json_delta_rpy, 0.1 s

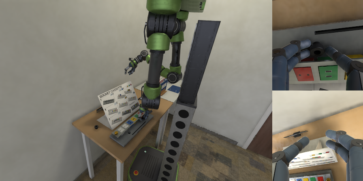R 460 -221 1143, 50 0 -87, -35 -92 -20, 32, tips 0 -25 146, 12 24 146, -12 24 147. L 182 -2 841, -3 -5 -100, 41 91 -6, 28, tips 0 24 145, 12 -21 146, -12 -22 146. Base. Camera -80 851 1568, 34 -82 -46, -91 -41 6

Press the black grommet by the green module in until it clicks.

{"left": {"position": {"x": -0.4, "y": -0.1, "z": 1.6}, "grip": 0.25, "thumb": {"thumb_x": 0.0, "thumb_y": 1.2, "thumb_z": 0.1}}}
